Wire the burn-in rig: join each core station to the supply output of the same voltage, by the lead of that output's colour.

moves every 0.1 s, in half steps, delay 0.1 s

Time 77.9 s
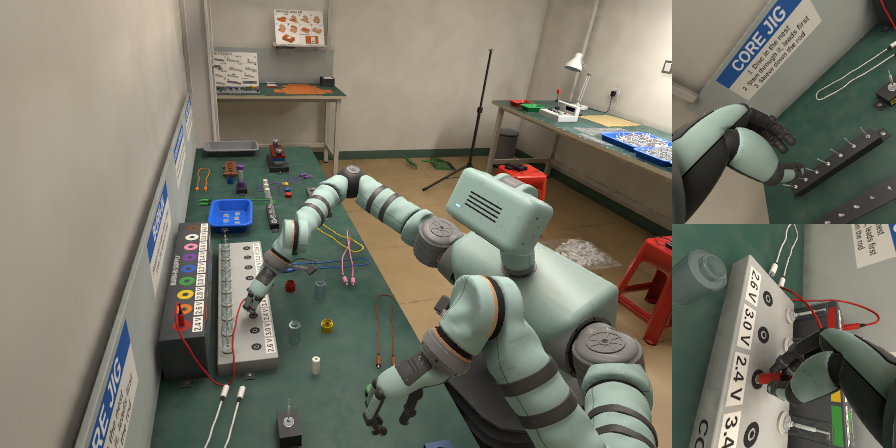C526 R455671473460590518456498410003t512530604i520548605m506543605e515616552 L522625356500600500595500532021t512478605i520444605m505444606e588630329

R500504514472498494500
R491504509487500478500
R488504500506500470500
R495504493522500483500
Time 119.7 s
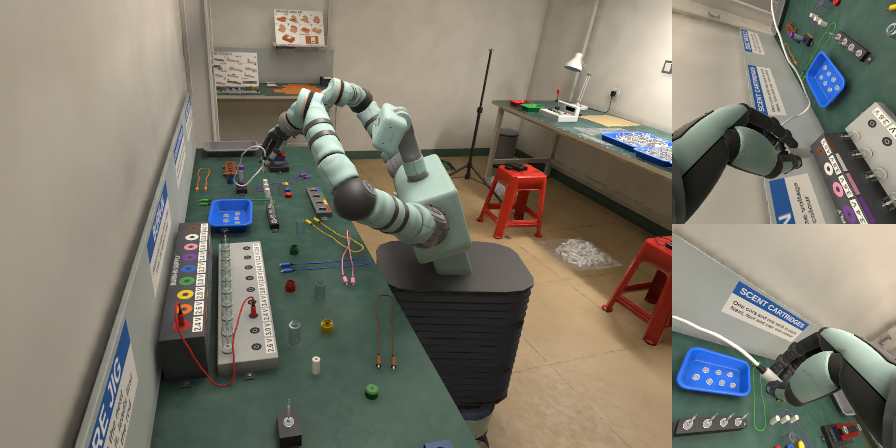C526 R465602621471596497410474535006t513529604i520548605m505549605e525585684 L454601545456587476549500413005t513469605i520451605m505452606e511596479

B503474491
B502481493
B501489496
B500496499
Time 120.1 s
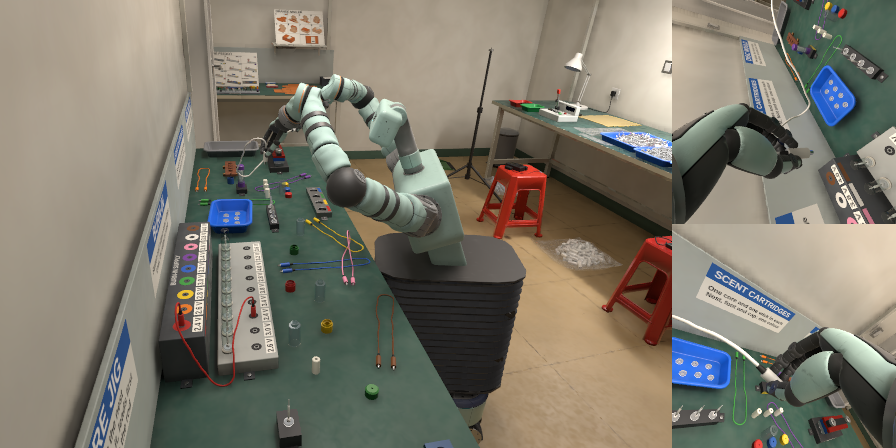C526 R466602635471596498411474537006t513529604i520548605m505549605e527585694 L452600560456587477546500411005t513469605i520451605m505452606e508596490

hold
hold
hold
hold
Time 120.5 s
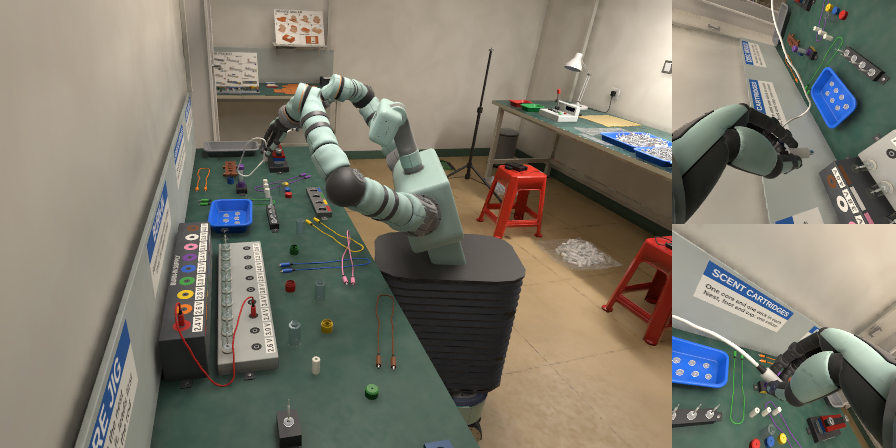C526 R466602635471596498411473537006t513529604i520548605m505549605e527585695 L452600559456587477546500411005t513469605i520451605m505452606e508596490

hold
hold
R493496495499498506500 L491506493t500491497
R479494489498498512500 L474520485502502500500
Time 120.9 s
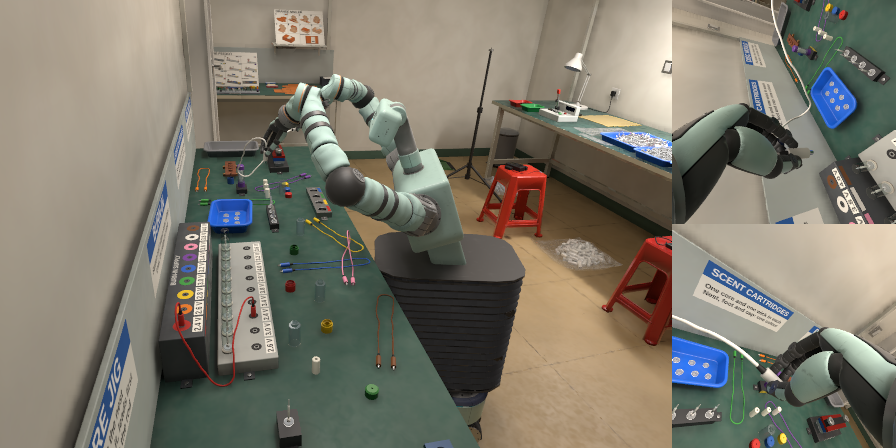C526 R466602635470595498411473537006t513529604i520548605m505549605e527585695 L452601559456587477546500411005t513469605i520451605m505452606e508597490

R458494481497496520500 L451538474502502498500
R441496474496494528500 L432550463504502497500
R433496471496492534500 L423560458504502497500
R431494469493492535500 L419562455504504499500t501490497m500505498
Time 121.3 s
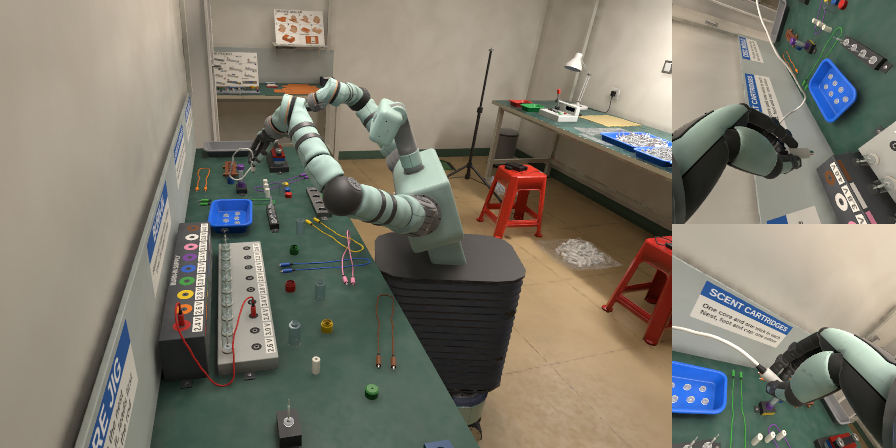C526 R454601630455589495415459535006t513529604i520548605m505549605e520589692 L439611553457588480545501411005t513469605i520451605m505452606e505605487

R431492471493492537500 L419562455504504499500t501489496i499506498m500506497
R431492471495492538500 L421562458504502497500t501488496
R429494469495492538500 L419562457504502499500
R427496471493492537500 L419564457504504499500
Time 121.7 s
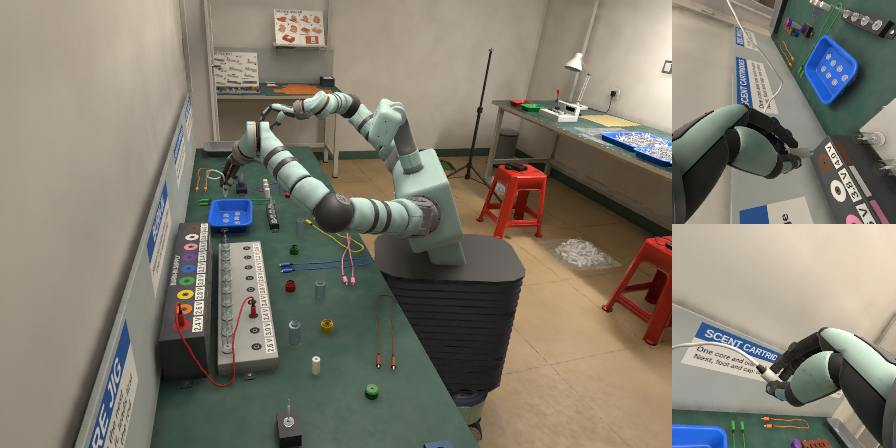C526 R438600623434574488427440532006t513529604i520548605m505549605e511596689 L421625543459590484542503410004t513468605i521451605m505452605e500615488

R427496471493492537500e459536473 L422564460
R427496473495492538500 L432560465502502498500
R431494473495492536500 L453550476
R437496474494494533500 L473542487502500500500
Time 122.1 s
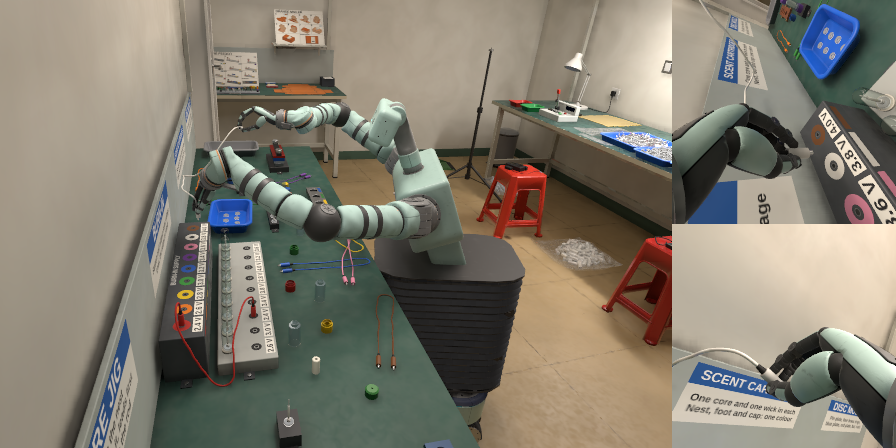C526 R420599616417553481444424531006t513529604i520548605m505549605e503604683 L404640534461591487541505409004t513468605i521451605m505452605e494623494

R454496482497496526500 L491528495
R473496489498496516500 L500516500t501492497i498505498m500504498
R488494496
R500496500499498504500e497500494
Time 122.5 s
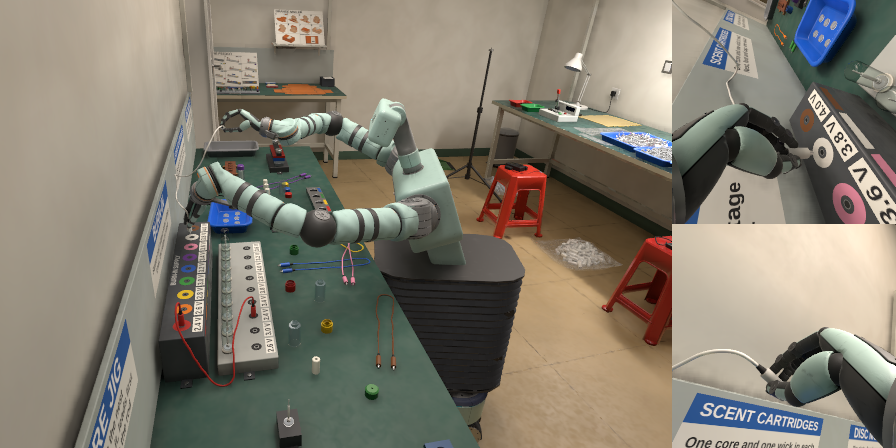C526 R411598612411540477455416531006t513529604i520548605m505549605e499608678 L401646533461591488541505409005t513469605i520451605m505452605e493625495

L504496502i499505499
R502498502
hold
hold
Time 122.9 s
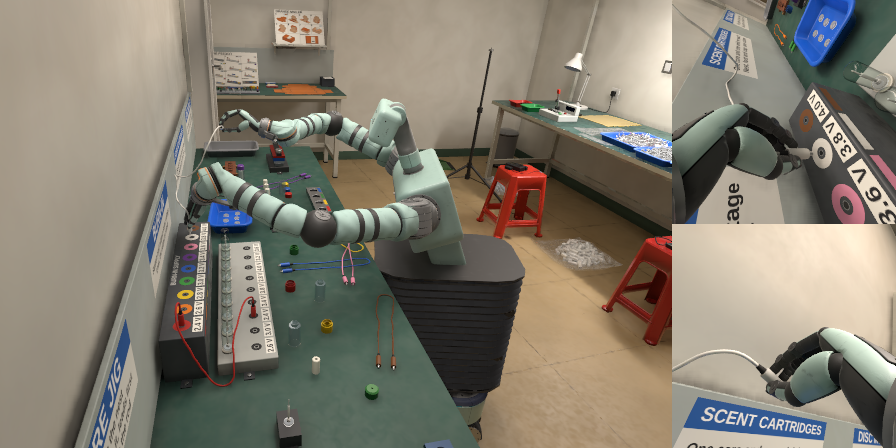C526 R410598612411539477456416531006t513529604i520548605m505549605e499607678 L401646533461591488541505409005t513469604i520450605m505452605e493625495

L504496502
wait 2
L504500502498502498500
L506506503497502496500
L506508503497500496500
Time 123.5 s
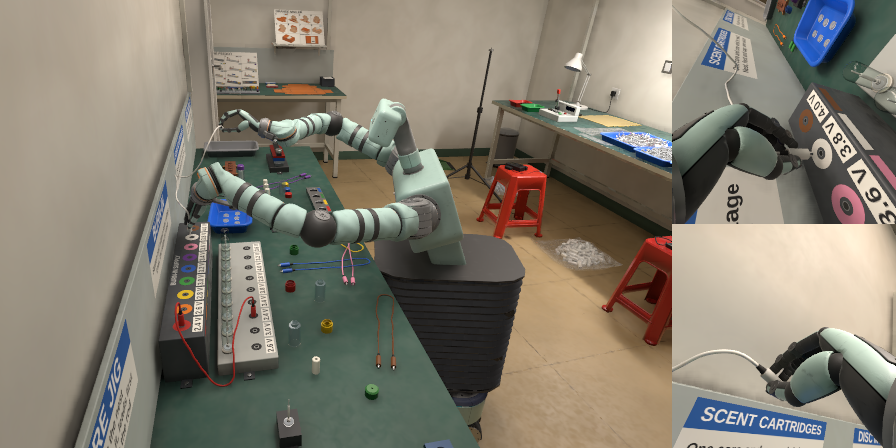C526 R410598612411539477456416531006t513529604i520548605m505549605e499607678 L402647533462592488540504408005t513469604i520451605m505452605e493626495

L506508503499498496500
L506506503e495498507
L504502501
L504500501
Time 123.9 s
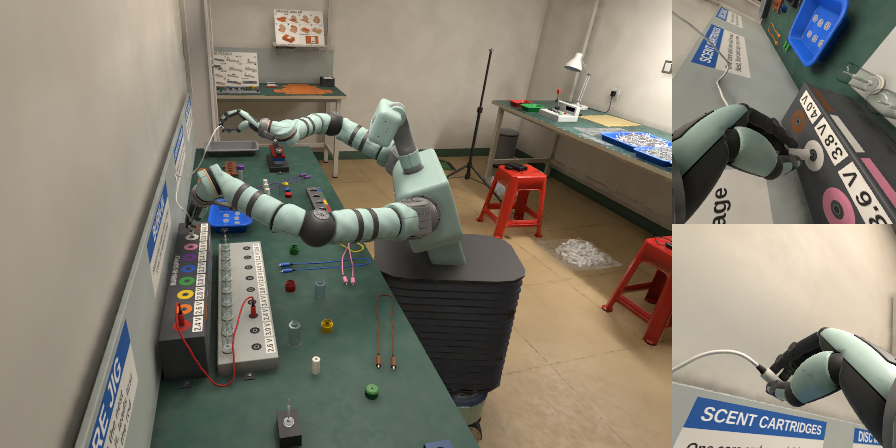C526 R410598612411539477456416531006t513529604i520548605m505549605e499607678 L402649533464592486541502409005t513469604i520451605m505452605e493625495

hold
hold
L498500500505500493500t502488496i499507497m500505498
L496502498507500489500t502486495i499508496m500506497
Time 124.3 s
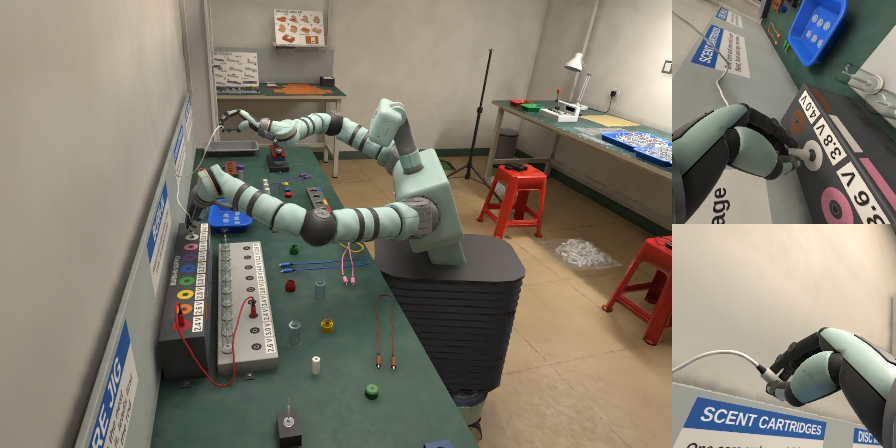C526 R410598612411539477456416531006t513529604i520548605m505549605e499608678 L402649533465593487541503409005t513469604i520451605m505452605e492625496

L500502502495500493500i498508497
L505504509481502504500m500507497
L510504503492500519500t503485495
L513504496509500527500
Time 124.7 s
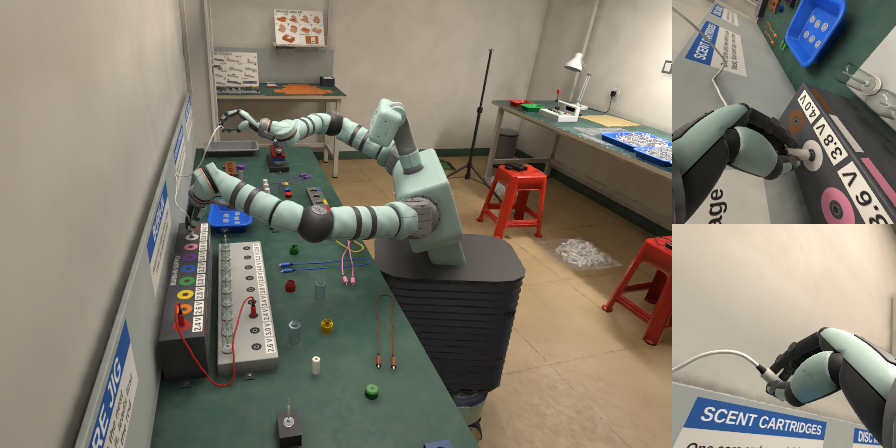C526 R410598612411539477456416531006t513529604i520548605m505549605e499608678 L402650534465592483540498408004t512469604i520451605m505452605e493625495

L507504489522502515500
L500504488527502493500
L491504495511500477500
L489506505492500471500
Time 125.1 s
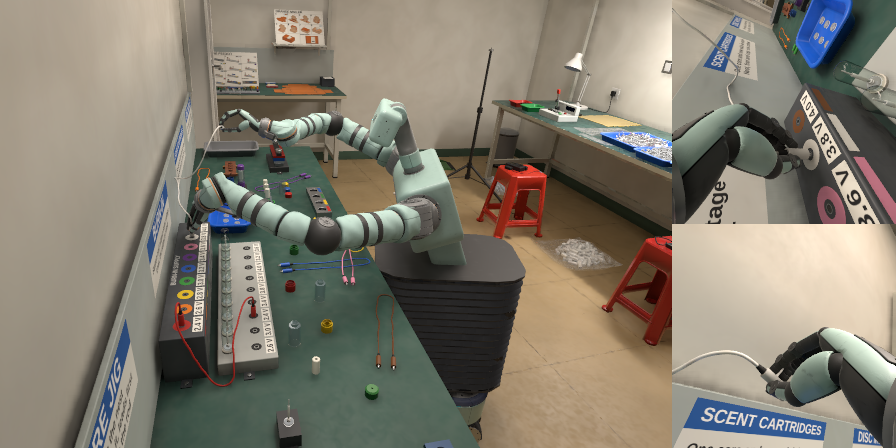C526 R410598612411539477456416531006t513529604i520548605m505549605e499608678 L402650532461592496540513409004t513468604i520451605m506452605e494628494

L496506512478500485500
L505506511473502505500
L508506501491500511500
L507506493511500509500
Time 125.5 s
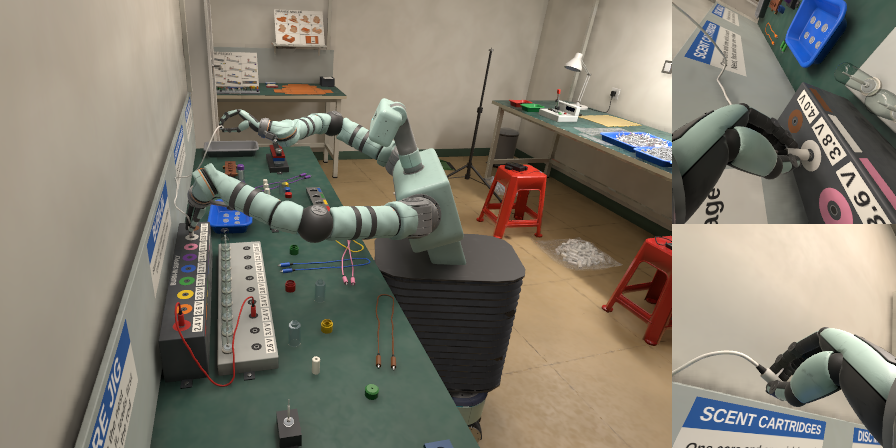C526 R410598612411539477456416531006t513529604i520548605m505549605e499608678 L402650534467593484540498408004t512468604i520451605m506452605e492625497

L503506494511500505500
L501506496504500502500
hold
hold
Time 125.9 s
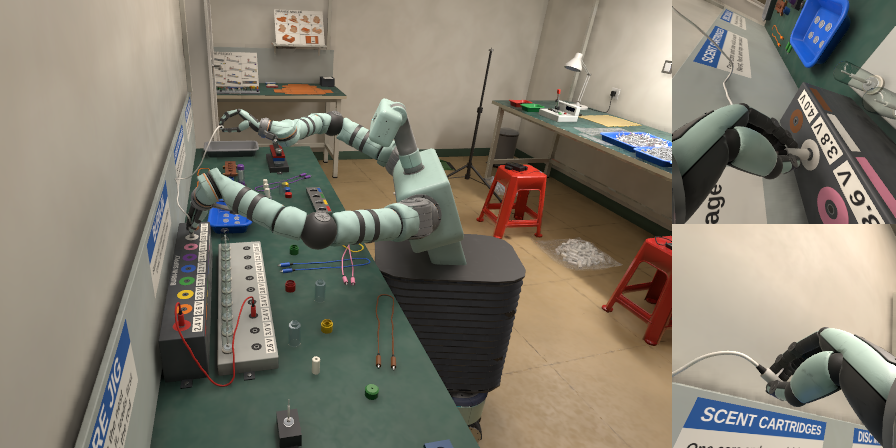C526 R410598612411539477456416531006t513529604i520548605m505549605e499608678 L402650533463592489540505409004t512468604i520451605m506453605e493627494

L498506500501500492500
L496506499502500486500m499507497
L499506504491500493500t504484495
L503506506479500503500
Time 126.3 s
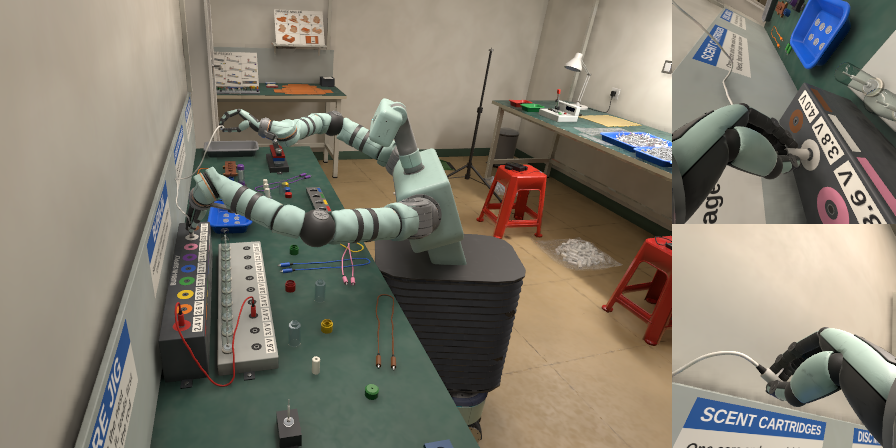C526 R410598612411539477456416531006t513529604i520548605m505549605e499608678 L402650533469594490541503409004t512468604i520451605m505453605e491626498

L508508501490500519500t504484494e513504473
L511508495509500527500e529518447
L507506491523502513500
L499506490527502493500
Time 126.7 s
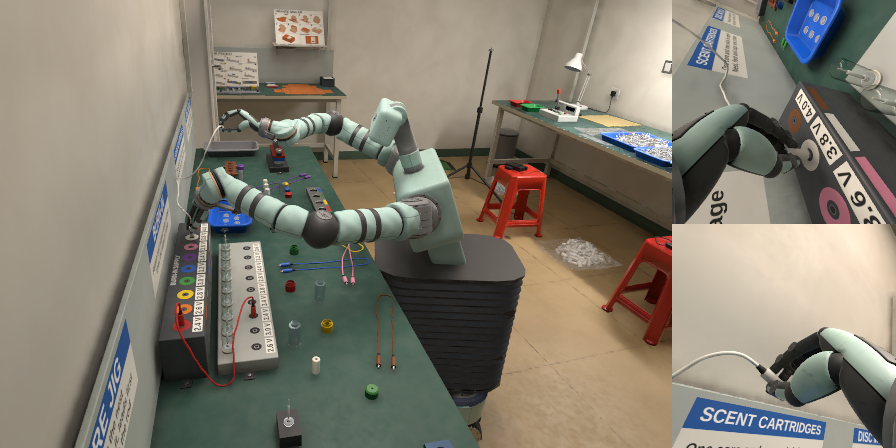C526 R411598612411538477456416531006t513529604i520548605m505549605e499607678 L403650533457589488540507409004t513468605i520451605m505452605e496627490

L490506497511500477500
L489506505490500470500
L497506510476502485500
L505506511473502507500
